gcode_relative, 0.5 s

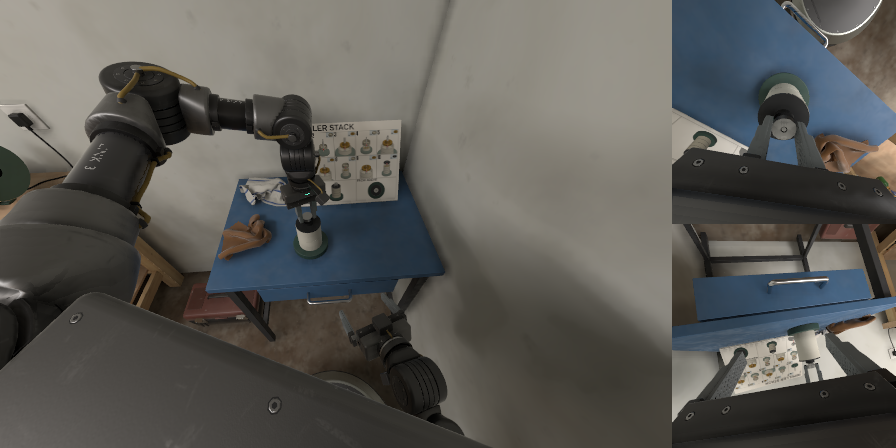R 346 19 870, 67 57 -47, -65 76 0, 110. L 527 245 953, 0 0 -100, -71 70 0, 31. Base. Head 18 50. Camera 123 24 1455, 61 20 -77, 31 -95 0

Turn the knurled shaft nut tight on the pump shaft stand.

T2 G91 G1 X0.0 Y0.0 Z0.0 A0.0 B0.0 C-0.9 S47.6
